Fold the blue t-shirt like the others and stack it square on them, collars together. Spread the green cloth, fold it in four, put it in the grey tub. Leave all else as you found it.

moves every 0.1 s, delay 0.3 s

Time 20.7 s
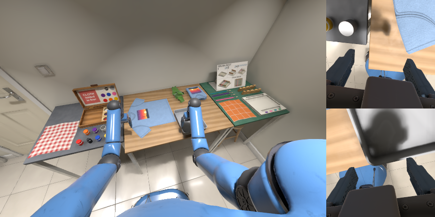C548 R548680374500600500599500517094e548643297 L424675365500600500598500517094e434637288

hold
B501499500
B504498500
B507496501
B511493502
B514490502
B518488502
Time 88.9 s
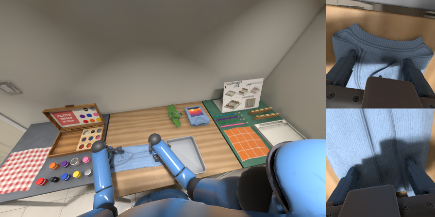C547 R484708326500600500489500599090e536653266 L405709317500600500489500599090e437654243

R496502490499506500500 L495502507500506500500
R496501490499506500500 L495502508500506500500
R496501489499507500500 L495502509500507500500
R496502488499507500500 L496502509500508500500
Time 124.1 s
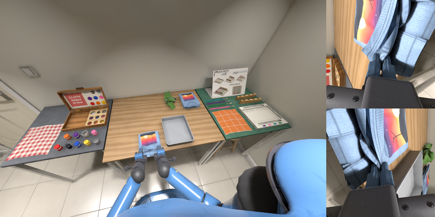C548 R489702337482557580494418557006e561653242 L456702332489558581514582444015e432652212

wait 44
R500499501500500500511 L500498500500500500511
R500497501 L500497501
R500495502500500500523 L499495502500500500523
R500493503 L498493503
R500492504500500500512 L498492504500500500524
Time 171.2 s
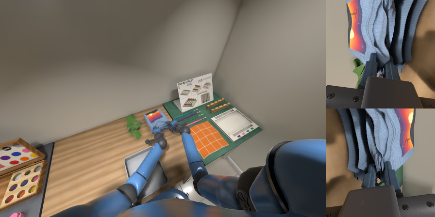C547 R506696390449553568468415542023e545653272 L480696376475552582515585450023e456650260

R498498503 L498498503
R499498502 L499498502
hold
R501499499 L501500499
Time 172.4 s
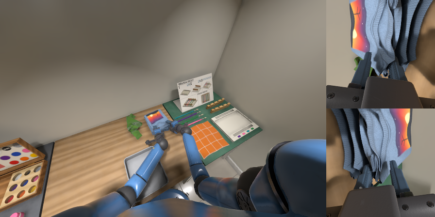C548 R508694386449553568468415543035e546654268 L481694373475553581515585450035e455651258

R507499489 L505499488
R507497490 L504497489
R506495492500500500503 L504495490500500500503
R506490493 L504491491
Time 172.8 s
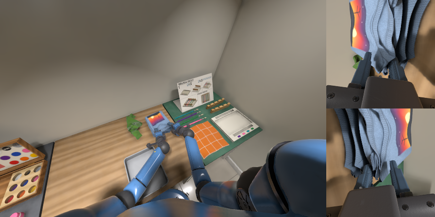C548 R511694381449554567468416543035e547654263 L483694367475553581515585450035e454652254

R506487492 L503487491
R506484492 L502483490
R506481493 L502481490500500500503
R506480493 L502479491
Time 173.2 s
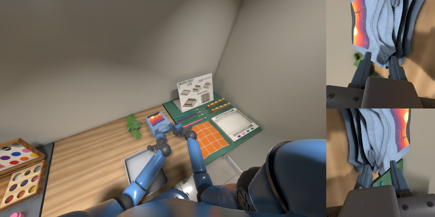C548 R514691377449554568468416543038e547655258 L485691363475553581515585450035e453653251

R506480494 L501481492
R504487497 L501488495
R501496499500500500503
hold
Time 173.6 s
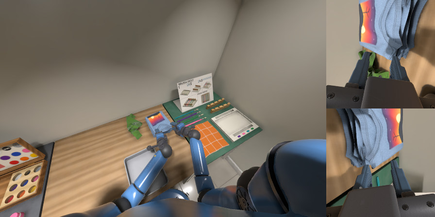C548 R517683374449554568468416543038e547655255 L486682358475553581515585449040e452653248

hold
hold
hold
R499500499500500500494 L497499500499499499500
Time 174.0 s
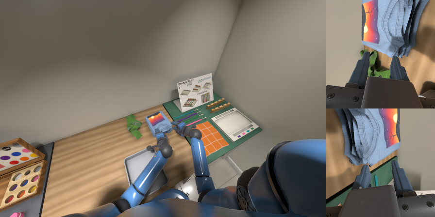C548 R517680373449554568468416543041e547655254 L486681357475553581515585449040e452653247

R499501497499500499488 L494500499498497497500
R498503495497500498500 L490500498497494494500
R497505493496501497482 L486500498496492492500
R495506491495502497500 L482500498495490491500
R495507490494502496493 L481501498494489489500
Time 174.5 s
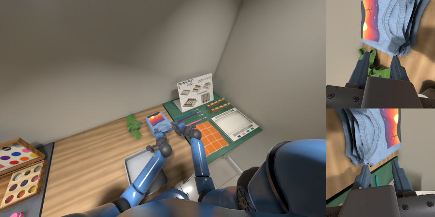C548 R517681373450555567467416544041e547655254 L484681357474555579520583448040e451653247

R495507490494502496500 L481501498494489489500
R496507491494502496494 L481501499494488489500
R496507491494501496500 L481501499493488489500
R496507492494501496497 L482502499493488489500
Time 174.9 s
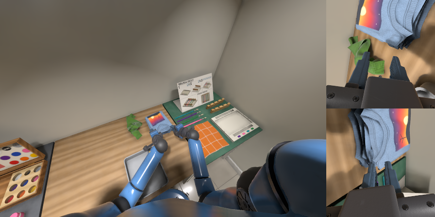C548 R515684369455563563464422551017e548655252 L476681356472566570540574446040e451653249

R495508493494502496500 L484501500494488489500
R495508494494502496493 L485501501494489489500
R496508495494502496500 L485501501493489489500
R496508495494502496500 L486501501493488489500
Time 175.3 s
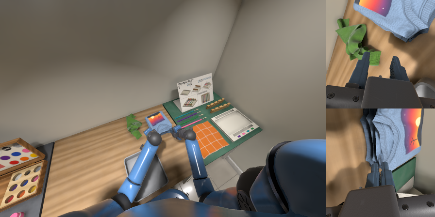C548 R513687365460571558461430559007e548655252 L468682356472577557561560449040e450653252

R496509496495501496500 L487502502494488490500
R495509497496501497500 L487503503493488492500
R495508497496502498500 L487503504493488493500
R495508498496502498500 L487504503493489493500
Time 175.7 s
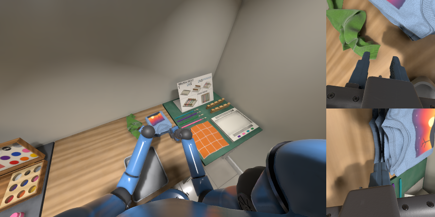C548 R511691363467578553459438566000e547655254 L462682357477587544579543456040e450652257

R496509498496501498500 L488505503493489493500
R496510498496501498500 L488505504493488493500
R496510498496502498500 L488506505493488493500
R495510499497502498500 L489507505493488493500
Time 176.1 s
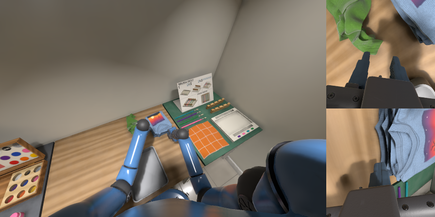C548 R509695362471582549458443571000e547655256 L456684358480593531590530467040e449650264

R496510500497501498500 L490508505493488493500
R496510500496501498500 L490508506494488493500
R496510500496502498500 L491508507494489493500
R496510501497502498500 L492509507493489493500
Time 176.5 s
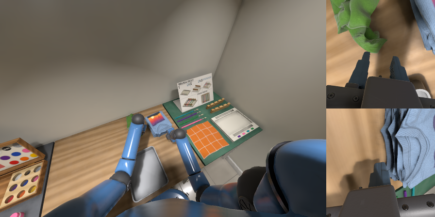C548 R507700361475586545458449575000e546655258 L451687360486598517597517483040e448646272

R496510501497501498500 L493508507494490494500
R497509501497501498500 L494507506495491495500
R498506501498501499500 L496505504496493496500
R499503501 L498503503498496497500
